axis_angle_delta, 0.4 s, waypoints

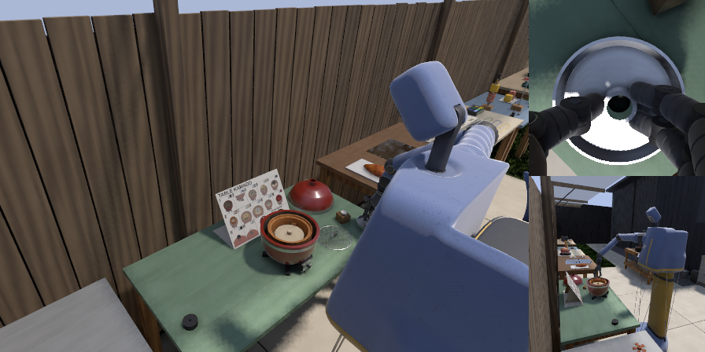R 521 -761 43, 11 13 -99, 72 -69 0, 22, tips 0 -23 176, 15 21 178, -15 23 178. Base. Camera -162 720 1211, 62 -59 -51, -68 -74 3

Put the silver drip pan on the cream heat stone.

position: 0.5 1.9 8.3; rotation: -0.70 -0.69 0.19 0.4; gripper: 0.7; thumb: 0.0 1.1 -0.4; index: 0.0 -0.8 -0.2; middle: 0.0 -1.0 -0.3
base: 0.0 -0.1 0.0
